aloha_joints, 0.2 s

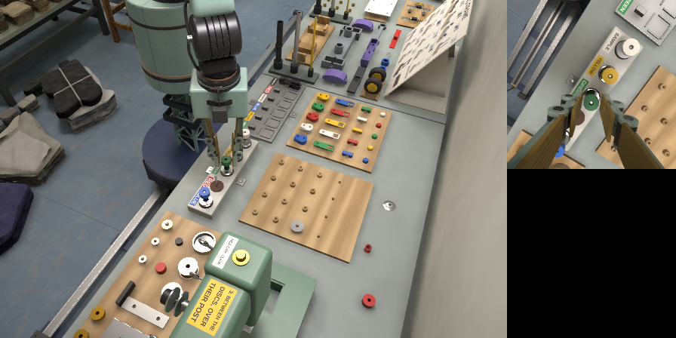R joints 48 42 119 0 19 -165, 473 -493 864, 0 0 -100, 90 44 0, 33. Torso joints 149. Base. Camera 817 -1062 1590, -27 59 -76, 91 42 0
[0.840, 0.728, 2.076, 0.005, 0.340, -2.874, 0.19, 0.149, 0.000, 0.000, 0.000]

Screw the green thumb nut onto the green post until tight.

[0.840, 0.728, 2.076, 0.007, 0.339, -2.650, 0.12, 0.149, 0.000, 0.000, 0.000]
